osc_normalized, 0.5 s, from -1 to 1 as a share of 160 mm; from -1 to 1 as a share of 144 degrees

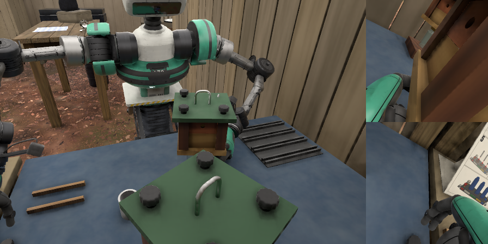R 602 -459 55, 0 0 -100, 94 -35 0, 44, tips 15 17 125, 24 76 125, 6 76 125, -10 40 66, -22 39 59. L 474 63 57, -1 -95 -30, -100 1 0, 78, tips 15 2 124, 24 -91 125, 6 -91 126, -10 -43 56, -22 -42 51. Base. Camera 994 -168 513, -82 26 -51, 30 95 0

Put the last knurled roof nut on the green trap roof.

[-0.002, -0.012, -0.210, 0.000, 0.000, 0.000, 0.08, 0.000, 0.000, 0.000, 0.000, 0.000, 0.000, 0.000, 0.000, 0.000, 0.000, 0.000, 0.000, 0.000, 0.000, 0.000, 0.000, 0.000, 0.000, 0.000, 0.000, 0.000, -0.32, 0.000, 0.000, 0.000, 0.000, 0.000, 0.000, 0.000, 0.000, 0.000, 0.000, 0.000, 0.000, 0.000, 0.000, 0.000, 0.000, 0.000, 0.000]
